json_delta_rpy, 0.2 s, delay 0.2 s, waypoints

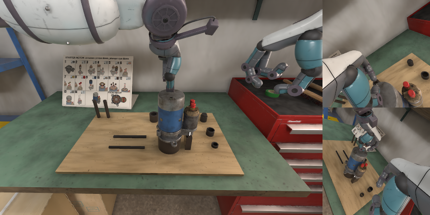R 569 -241 298, 0 0 -100, 85 53 0, 12, tips 24 36 134, 26 81 136, 9 54 93. L 700 -19 242, 0 0 -100, -100 2 0, 4, tips 24 -40 133, 26 -76 135, 9 -54 92. Base. Camera 257 1 435, 86 2 -52, 2 -100 0

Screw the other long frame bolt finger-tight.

{"right": {"position": {"x": 0.2, "y": 0.8, "z": 0.6}, "rotation": {"roll": 0.0, "pitch": 0.1, "yaw": 0.3}, "grip": 0.11, "thumb": {"thumb_x": 0.1, "thumb_y": -0.5, "thumb_z": -0.2}, "index": {"index_x": 0.0, "index_y": 0.1, "index_z": 0.0}, "middle": {"middle_x": 0.0, "middle_y": 0.0, "middle_z": 0.1}}, "left": {"position": {"x": 0.0, "y": 0.4, "z": 0.2}, "rotation": {"roll": 0.1, "pitch": -0.2, "yaw": -1.0}, "grip": 0.00, "thumb": {"thumb_x": 0.0, "thumb_y": -5.0, "thumb_z": 0.0}, "index": {"index_x": 1.0, "index_y": 5.0, "index_z": 0.0}, "middle": {"middle_x": 0.0, "middle_y": -0.1, "middle_z": 0.2}}, "base": {"forward": -0.3, "left": -0.3, "turn_left": 0.0}}
